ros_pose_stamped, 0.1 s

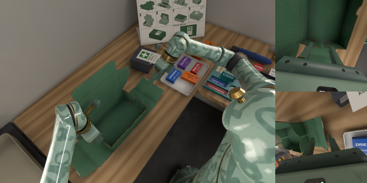R 522 -257 71, 21 46 -86, -5 -88 -48, 44. L 554 115 81, -1 -16 -99, -99 13 -1, 55. Base. Camera 261 198 724, 36 -44 -82, -80 -60 -2
right_pose: {position: {x: 0.5218, y: -0.2568, z: 0.0714}, orientation: {x: -0.964, y: 0.048, z: -0.098, w: 0.242}}
right_gripper: {position: 0.0435}
left_pose: {position: {x: 0.5543, y: 0.1150, z: 0.0806}, orientation: {x: 0.659, y: -0.748, z: 0.056, w: 0.057}}
left_gripper: {position: 0.0554}
base: {forward: 0.0000, left: 0.0000, turn_left: 0.000}

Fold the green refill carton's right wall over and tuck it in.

right_pose: {position: {x: 0.5248, y: -0.2473, z: 0.0529}, orientation: {x: -0.966, y: 0.045, z: -0.092, w: 0.239}}
left_pose: {position: {x: 0.5547, y: 0.1152, z: 0.0751}, orientation: {x: 0.659, y: -0.748, z: 0.052, w: 0.060}}
left_gripper: {position: 0.0558}
